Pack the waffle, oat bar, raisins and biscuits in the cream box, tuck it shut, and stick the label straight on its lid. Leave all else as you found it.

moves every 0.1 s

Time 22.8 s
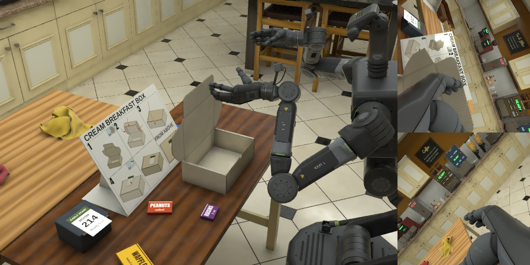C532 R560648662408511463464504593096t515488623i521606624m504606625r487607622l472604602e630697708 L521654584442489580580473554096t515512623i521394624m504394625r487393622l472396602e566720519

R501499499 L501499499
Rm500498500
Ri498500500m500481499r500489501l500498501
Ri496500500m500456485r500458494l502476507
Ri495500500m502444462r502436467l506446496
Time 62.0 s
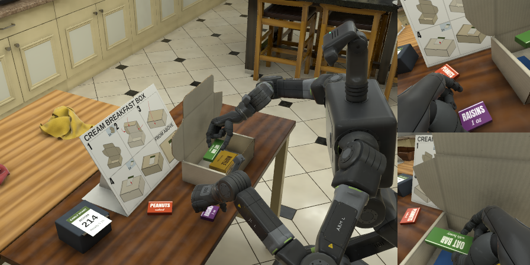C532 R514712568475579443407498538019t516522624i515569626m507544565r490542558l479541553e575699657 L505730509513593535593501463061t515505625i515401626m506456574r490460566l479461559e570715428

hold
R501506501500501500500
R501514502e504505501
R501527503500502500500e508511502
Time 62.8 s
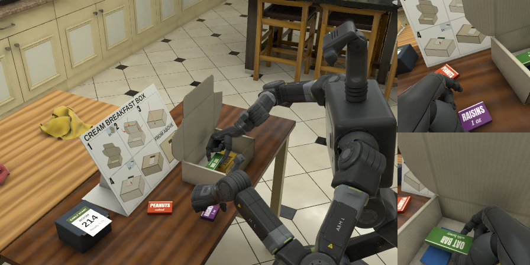C532 R514730570474579444409499541019t516522624i515569626m507544565r490542558l479541553e580706658 L505729509513593535593501463061t515505625i515401626m506456574r490460566l479461559e570715428

R501518501
R501510501
R501506500
hold
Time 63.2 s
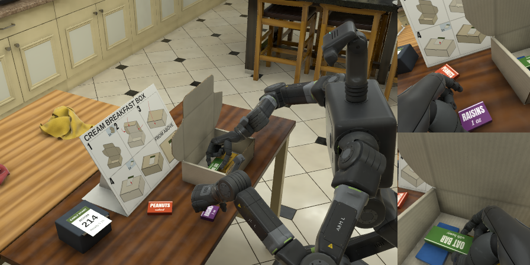C532 R513734570473579444409498541019t516522624i515569626m507544565r490542558l479541553e582709658 L505729509513593535593501463061t515505625i515401626m506456574r490460566l479461559e570715428

hold
Rt500507499i501492498
Rt500509499i501490498m500501499l500500499 L501499501
Rt500511498i501489497r500501499
Rt500506499i501495499r500500499 L502503502t500495500i500505500
Rt500500499i500501500m500499501r500500501l500500501 L503512504501500500500t500489500i500511500
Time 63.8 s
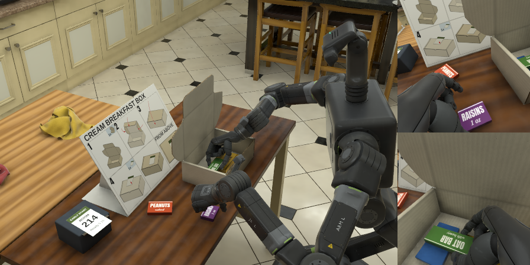C532 R513734570474579444409498541020t516522624i515569625m507545564r490542557l478541552e582709658 L506731510513593535593501463056t515502625i515405626m506456574r490460566l479461559e570715428

R501499500t500499500r500500501 L504518505t500489500i500511500
Rt500498500i500502500 L503518505t500490500i500510500
Rt500498500i500502500 L502514503t500490500i500511500
Rt500497500i500503500 L502509502t500490500i500511500
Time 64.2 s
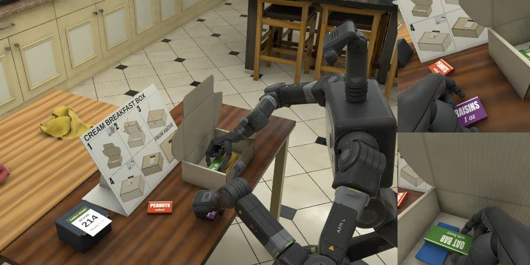C532 R513734570474579445409499541023t516520624i515572626m507544565r490542558l478541553e582709658 L506737511513592536593502463036t515489625i515419626m506456574r490460566l479461559e573718429

R501497500t500492500i500509500m500500503r500499502l501499502 L502505501t500491500i500511500
R501494500t499493500i500509500m500500506r500498504l501498503 L501502501t500491500i500505500
R502485501m500500506r500500504 L501501501t500500499i500503499
R504473503500500498500m500500505r499501503l500499503e494483504 L501502501t500489498i501513497m500500498r500499498l500500499
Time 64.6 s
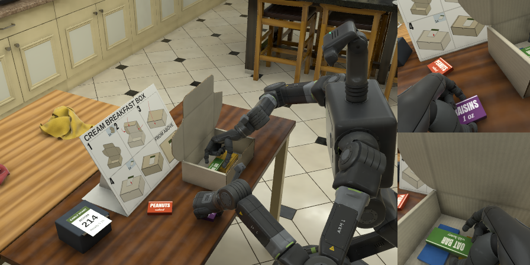C532 R514731570474579444409499541034t515513624i515581626m507543571r490541562l479539556e581709658 L507738512513592536593501463027t515483624i516426625m506456574r490460566l479461559e573718429

R507461508501499496500m500500503r500500502e493474508 Lt501478494i502525493m500500497r500500497l500500497
R510451513501498494500r500500502l500500502e494466511 L501501501t502469492i503530491m500500497
R516453521502498493500l500500502e502466516 L501498501i504527492m500500497r500500497
R522459531502498492500m500500501r500500502 L501493501t502471493i505526492m500500497r500500497l501499498
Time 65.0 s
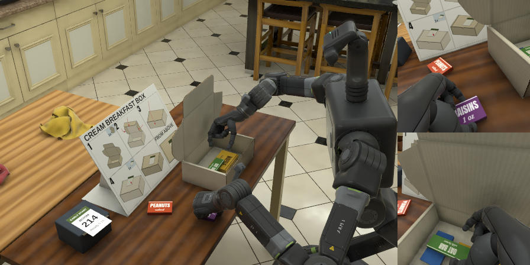C532 R518714576481582446408505540035t515512624i515581626m507543573r490542564l479539559e580697662 L507738512513592536593501463024t515482624i515430625m506456570r490460562l479461556e573718429

R527471541502498491500r500499501 L501480506t501474494i504523493m500500497l501499498
R530481547502498491500r500499501 L503462514t501483497i501516496m500500497r500500497l501499498
R531488550502498492500r500499501 L505451525500501501500t501492499i499507499m500500497l500500498
R531491550502498492500 L507449533500502500500t501494499i500505499m500500497r500499497l500500498
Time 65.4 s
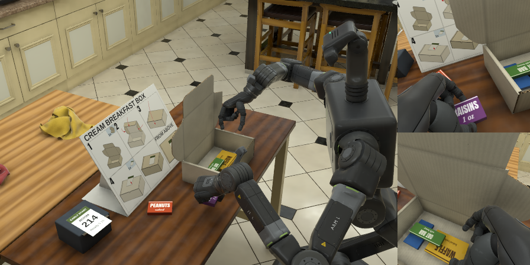C532 R530707594491585448408514538035t515512624i515581626m507543574r490540566l478539559e595687673 L508724518513592536593502463025t515483624i515429625m506456566r490460559l479460554e566717432

R528492551502499493500 L509455540500503500500t501495499i500504499l500499498
R525492553502499494500 L512462546500503500500t501494500i501506499m500499499l500499499
R520493555502500496500 L515473552500503500500r500498500
R516494556502500498500 L517484555500503500500t501491499i501508499
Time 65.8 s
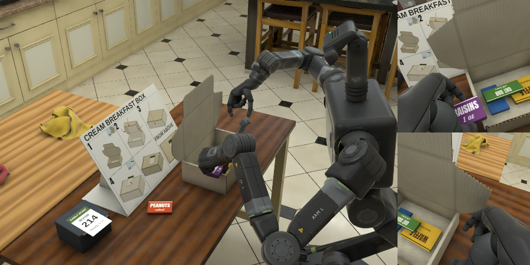C532 R539705615498587450409520538035t515512624i515581626m507543574r490540566l478539559e619678679 L512711537514592535591502459026t515483625i515428625m506455565r490458558l478459552e551714447

R511495551 L518494558500503500500r500499499
R507496540501500500500 L517499558500502500500m500500499
R504497525501501500500 L517501559500502500500t500493499
R502499511 L517502558500502500500
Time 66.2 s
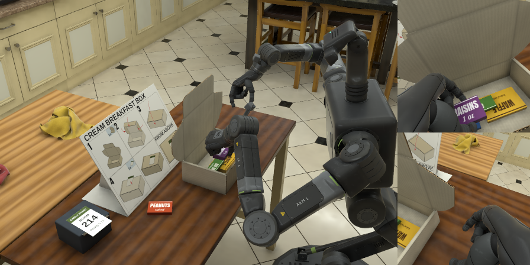C532 R541704630498587451410519538035t515512624i515581626m507543574r490540566l478539559e634671679 L518711560516593534590501456026t515482624i515428626m506455564r490458557l478459552e541715467

R501499502 L517502558501503500500t500494499i500507498m500500501
L517500557501503500500t501493499r500500501e489490547
L515499552t501491499i501509498e488484539
L512499540500501501500t501488498i502511498m500500499r500499500e492485531
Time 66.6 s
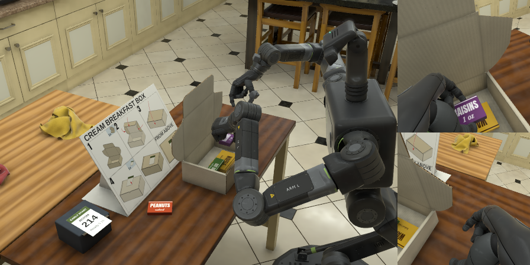C532 R541704630498587451410519539035t515512624i515581626m507543574r490540566l478539559e635671679 L524712582517593534588501453026t515483624i515428625m506455565r490458558l478459552e537711485

L508500525t501483497i503516497r499499499l500500499e497493522
L504498511t501481496i503518496
L501498502t500488498i501512498m500500499r500500498l500499499
L500498499501500500500t500491499i500508499
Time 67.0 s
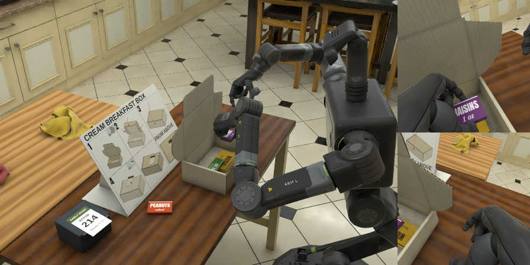C532 R541704630498587451410519539035t515512624i515581626m507543574r490540566l478539559e634671679 L526712587517593534588501453025t515482624i515428625m506455563r490457556l478458551e536710491

Lt500492499
hold
Lt501493499i501508498r500500501l501501500
R501499498 L501499497t501494500i501507499m500500501l501501501
L500500497r500500502
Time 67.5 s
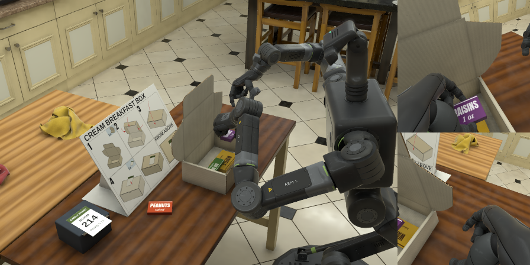C532 R541704630498587451410519539035t515512624i515581626m507543574r490540566l478539559e635671679 L526712587517592534588502453026t515483624i515428625m506455563r490457556l478459551e536710491

L500499497t500493499m500500502l500500501
hold
Li500506499l500500501
L501499499t500494499r500501501
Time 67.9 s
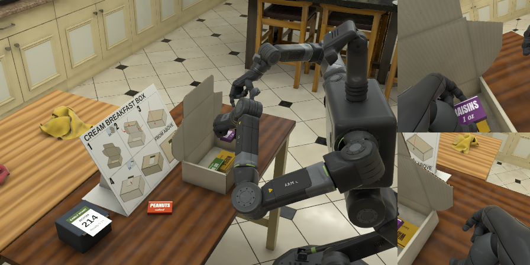C532 R541704630498587451410519539035t515512624i515581626m507543574r490540566l478539559e634671679 L525712586517592534588501453026t515483624i515428626m506455565r490457558l478459552e536710490

L501500499m500500501
L500506499i501506499
L499514500
L498527501
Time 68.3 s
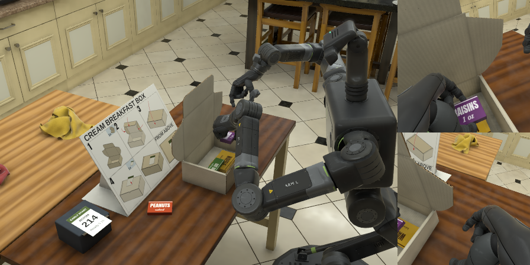C532 R541704630498587451410519539035t515512624i515581626m507543574r490540566l478539559e634671679 L525715586517592534588501453026t515483624i515428626m506455566r490458559l478459553e537711490

L497535502
L497538501
L498534501
L499525500
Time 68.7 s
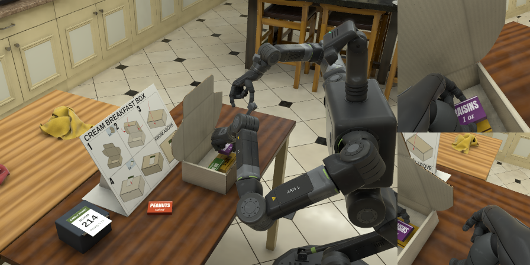C532 R541704630498587451410519539035t515512624i515581626m507543574r490540566l478539559e634671679 L524728587517592534588501453026t515483624i515428626m506455566r490458559l478459553e541719487

L500518500
L500510499
L501506499
L501502499
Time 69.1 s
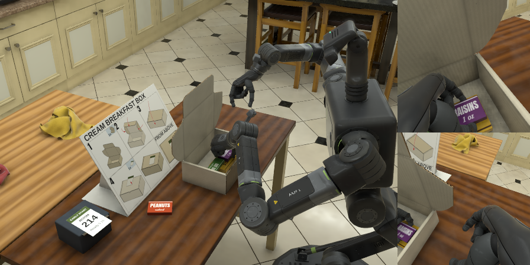C532 R541704630498587451410519539035t515512624i515581626m507543574r490540566l478539559e634671679 L523734587517592534588502453026t515483624i515428626m506455566r490458559l478459553e543721486

hold
Lt500491499i501508498m500500499r500499499
Lt500489499i501510498m500500498l500500499
Lt501488498i502512497r499499498
Lt500494499i500506499r500500499
L501500499t500501500i500499500m500500501r500501501l500500501
Lm500500502
Lt500502500i500498500
Lt500503500i500498500
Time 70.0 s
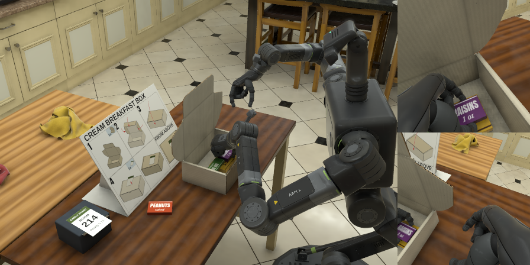C532 R541704630498587451410519539035t515512624i515581626m507543574r490540566l478539559e634671679 L524734587517592534588501453028t515484624i515426625m506455566r490458559l478459553e543721486

Lt500504500i500497500
L501498499t499510500i500490500m500501503r500500502l501501502
L501495499t499512500m500501505l501502503
L501488499t499512500m500500506l500500503
